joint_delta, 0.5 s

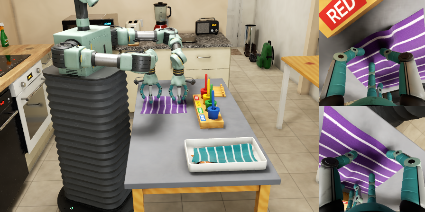R joints 86 -10 -102 100 -125 96 150, 326 145 37, 0 0 -100, -38 92 0, 78, tips 0 -47 147, 41 23 147, -41 23 147. L joints 87 41 -102 106 -124 91 -28, 475 198 27, 0 0 -100, 38 -93 0, 41, tips 0 30 147, 25 -14 147, -24 -14 147. Torso joints 393. Base. Camera 1014 -1404 739, -35 84 -41, 93 37 -3

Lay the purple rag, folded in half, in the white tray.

R500500500500500500500501t500500500i500501500m499500500 L501499500501501502500511t500505500i505497500m495497500 B500500500
